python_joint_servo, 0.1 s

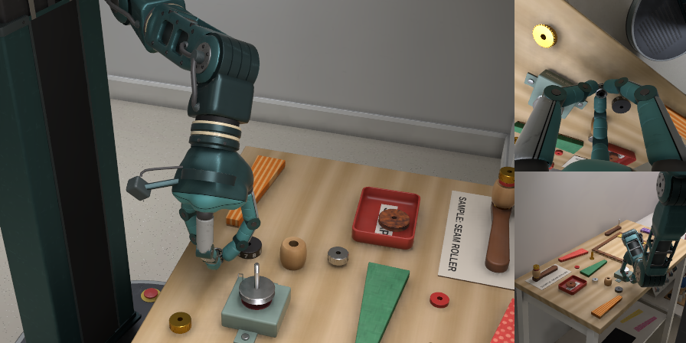R joints 31 9 88 -28 -67 -134, 407 -248 43, 1 0 -100, -31 95 0, 11, tips 0 -12 152, 13 7 152, -13 7 152. Torso joints 835. Base. Camera 853 -910 707, -42 72 -56, 86 51 0
arm.servo_j([0.535, 0.161, 1.527, -0.480, -1.167, -2.343])
arm.gripper.move(0.011)
arm.move_thumb(0.000, -0.012, 0.152)
arm.move_index(0.013, 0.007, 0.152)
arm.move_middle(-0.013, 0.007, 0.152)
torso.move(0.835)
base.move(0.000, 0.000, 0.000)

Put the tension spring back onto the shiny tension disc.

arm.servo_j([0.535, 0.184, 1.672, -0.454, -1.320, -2.424])
arm.gripper.move(0.000)
arm.move_thumb(0.000, -0.005, 0.148)
arm.move_index(0.003, 0.002, 0.146)
arm.move_middle(-0.003, 0.002, 0.146)
